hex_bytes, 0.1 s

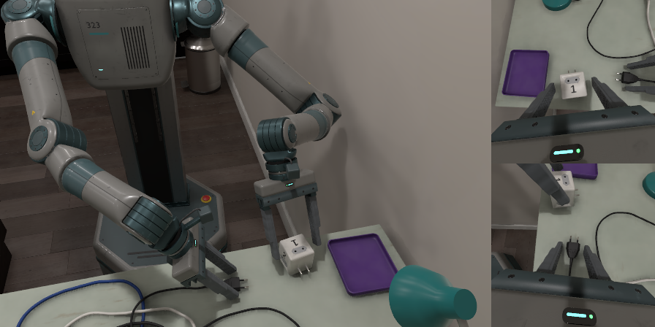R -31 790 523, 56 82 5, 9 0 -100, 53. L 117 754 591, 19 86 -47, -93 0 -38, 92. Camera 811, 0 65 76, 100 0 0

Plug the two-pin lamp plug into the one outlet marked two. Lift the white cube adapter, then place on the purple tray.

7FC7FC803800800800959800800800800800800480
